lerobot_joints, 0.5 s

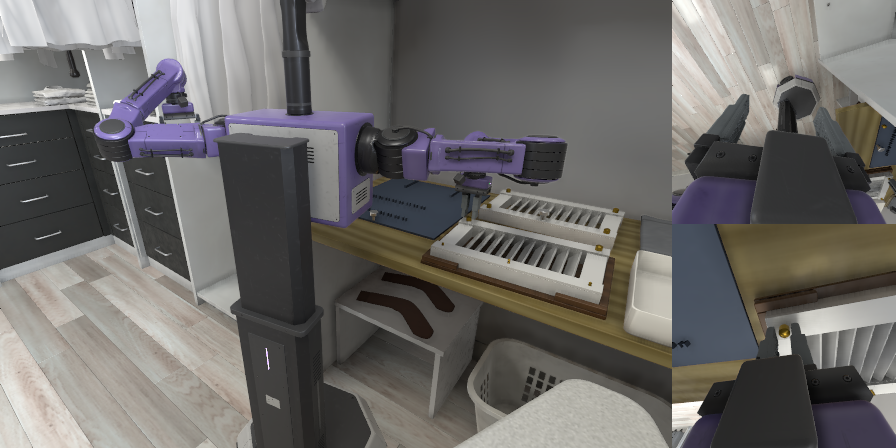R joints 111 87 61 119 -63 -99 73, 411 -381 78, 0 0 -100, -17 -98 0, 21. L joints 89 141 121 125 -6 -153 103, 147 535 290, 0 0 -100, 77 -64 0, 94. Torso joints 807. Base. Camera -744 -513 528, 81 43 -40, 46 -89 -2
{"right_j1.pos": 110.6, "right_j2.pos": 86.7, "right_j3.pos": 61.0, "right_j4.pos": 119.3, "right_j5.pos": -63.3, "right_j6.pos": -98.5, "right_j7.pos": 72.8, "right_grip.pos": 23, "left_j1.pos": 89.4, "left_j2.pos": 141.4, "left_j3.pos": 121.3, "left_j4.pos": 125.2, "left_j5.pos": -6.1, "left_j6.pos": -153.0, "left_j7.pos": 103.1, "left_grip.pos": 100, "t1.pos": 807.2, "forward.pos": 0.0, "left.pos": 0.0, "turn_left.pos": 0.0}

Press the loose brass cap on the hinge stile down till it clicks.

{"right_j1.pos": 111.2, "right_j2.pos": 86.8, "right_j3.pos": 61.4, "right_j4.pos": 119.5, "right_j5.pos": -62.3, "right_j6.pos": -99.7, "right_j7.pos": 73.3, "right_grip.pos": 0, "left_j1.pos": 89.4, "left_j2.pos": 141.4, "left_j3.pos": 121.3, "left_j4.pos": 125.2, "left_j5.pos": -6.1, "left_j6.pos": -153.0, "left_j7.pos": 103.0, "left_grip.pos": 100, "t1.pos": 807.2, "forward.pos": 0.0, "left.pos": 0.0, "turn_left.pos": 0.0}
